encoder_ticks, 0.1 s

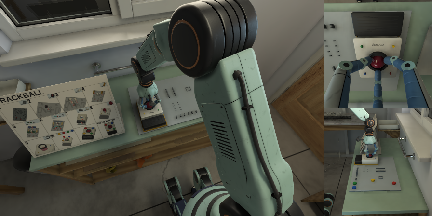R joints -14 31 97 -4 42 -43, 477 125 76, -1 0 -100, 51 86 0, 34, tips 0 -25 147, 21 12 147, -22 12 147. Torso joints 172. Base. Head -17 57. Camera 44 189 698, 52 -16 -84, -30 -95 0
1890,2399,3156,2006,2521,1560,34,0,-25,147,21,12,147,-22,12,147,172,0,0,2048,1851,2699

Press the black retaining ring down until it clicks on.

1887,2387,3156,1999,2535,1569,34,0,-25,147,21,14,147,-21,13,148,171,0,0,2048,1852,2699
